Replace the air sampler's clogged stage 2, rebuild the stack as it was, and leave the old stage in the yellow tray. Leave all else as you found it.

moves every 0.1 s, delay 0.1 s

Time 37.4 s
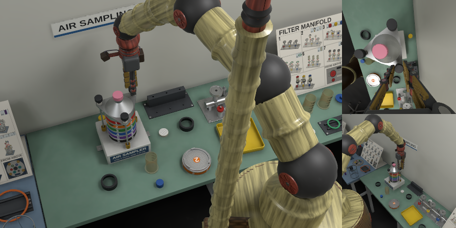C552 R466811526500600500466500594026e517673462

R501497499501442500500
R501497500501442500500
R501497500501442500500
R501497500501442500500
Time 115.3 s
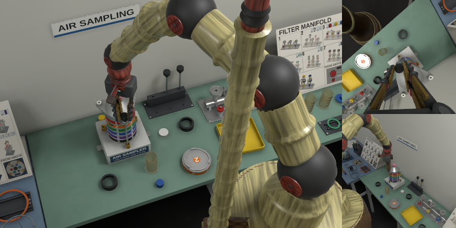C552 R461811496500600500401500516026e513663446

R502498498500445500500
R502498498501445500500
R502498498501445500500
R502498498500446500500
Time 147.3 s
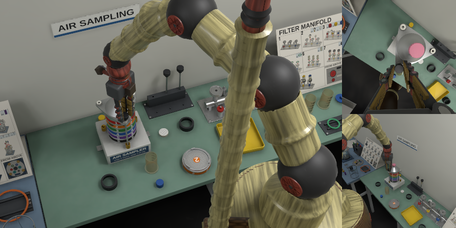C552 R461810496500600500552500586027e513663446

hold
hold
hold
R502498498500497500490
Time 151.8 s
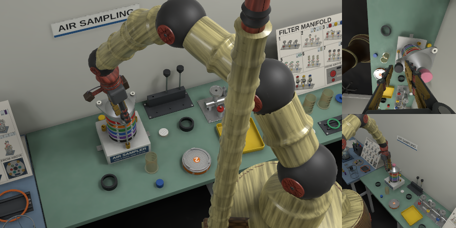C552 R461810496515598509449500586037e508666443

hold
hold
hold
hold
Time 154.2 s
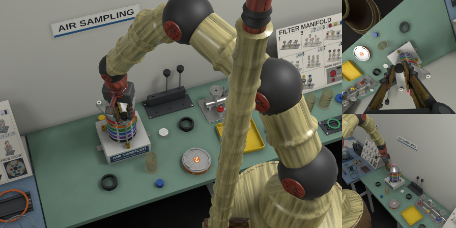C552 R461811495503599517401500516026e511661440

R502498499500481500500
R502498499500481501500
R502498499501481501500
R501498499501481500500
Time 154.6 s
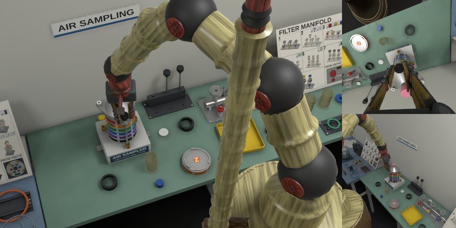C552 R461811495498599517401500489026e513659441

R501498499500481500500
R501498499500485500500
hold
R501497499500498500500
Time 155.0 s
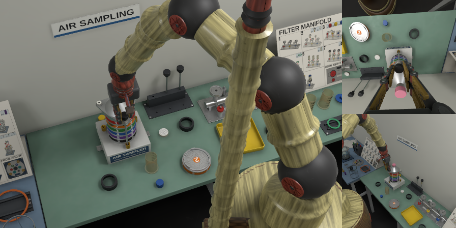C552 R461811495494598516406500466026e514658441

hold
hold
R501498499
R501492499
R501482499
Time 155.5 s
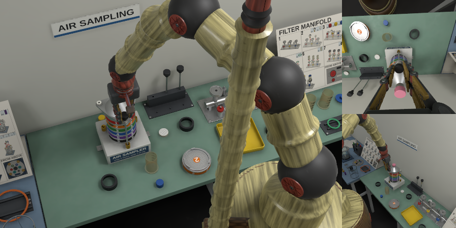C552 R461811495494599516406500465026e514658441

R501471499
R502463499
R502459498
R502458498
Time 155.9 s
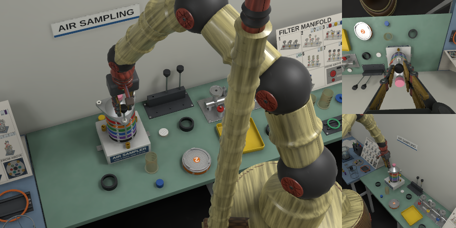C552 R461796495494598516406500465026e519649437

R501458499
R500458500
R501458499
R501458499
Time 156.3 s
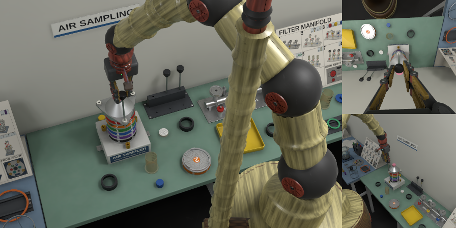C552 R461782495494598516406500465026e523642433

R502457500
R503457502
R505463511
R509475523
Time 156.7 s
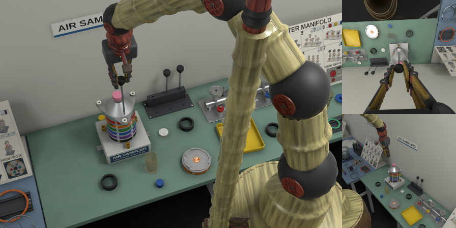C552 R462764496494598516406500465026e529635428

R513492535
R517507544
R518515549
R519517550
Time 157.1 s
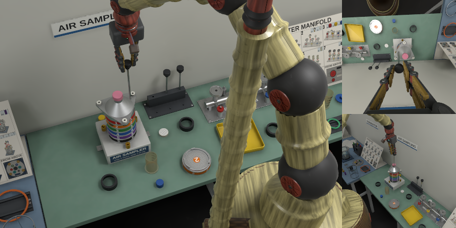C552 R467763512494599515406500465026e531636434

R519516549
R519516548
R519517548
R518520547
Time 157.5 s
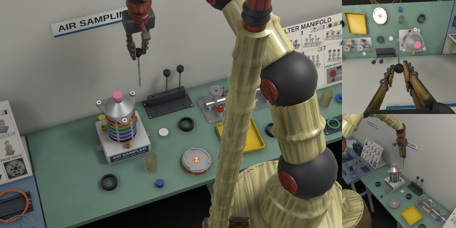C552 R474771533494599515406500465026e531645447

R517526545
R515532541
R513540533
R510546523
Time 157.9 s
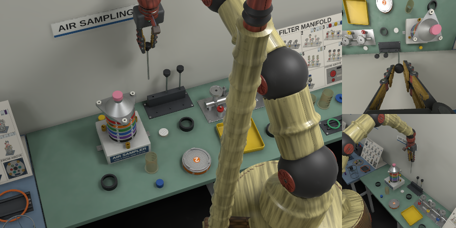C552 R481784552494599515406500465026e532658461

R507547514
R503543505
R501533500
R501522498
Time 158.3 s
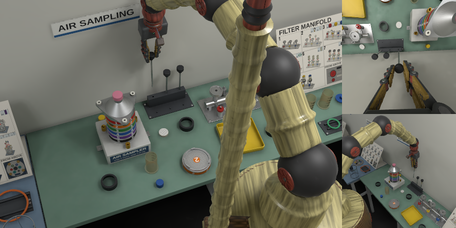C552 R483803558494599515406500465026e530672470

R501511498
R501504498
hold
hold
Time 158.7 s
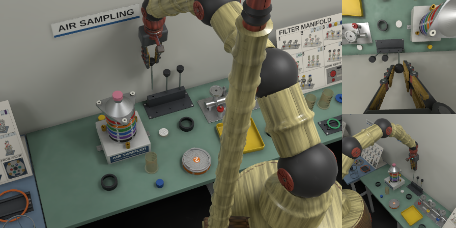C552 R483808558494599516406500465026e529677472

hold
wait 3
R502504498
R503511498
R503515498
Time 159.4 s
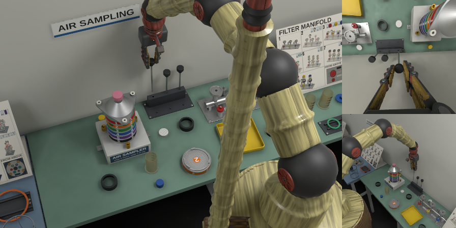C552 R483810558494599516406500465026e529677472

R502513499
R501510499
R501507499
R501505498
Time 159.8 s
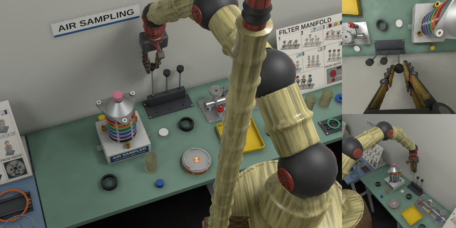C552 R483816558494599516406500465026e529681473

R502505498
Re495509508
R501500499500500500500
hold
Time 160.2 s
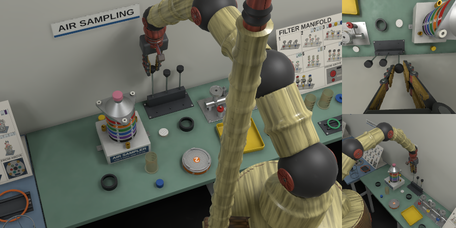C552 R483818558494599516406500465026e528683474

hold
R501505498
R501513499
R501519499
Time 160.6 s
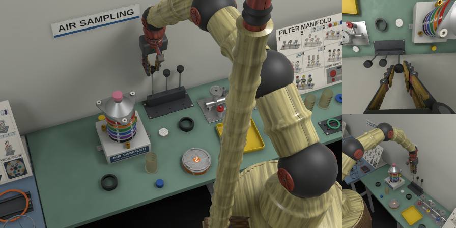C552 R483821558494599516406500465026e527685475

R501517500
R502513499
R502508498
R502503498
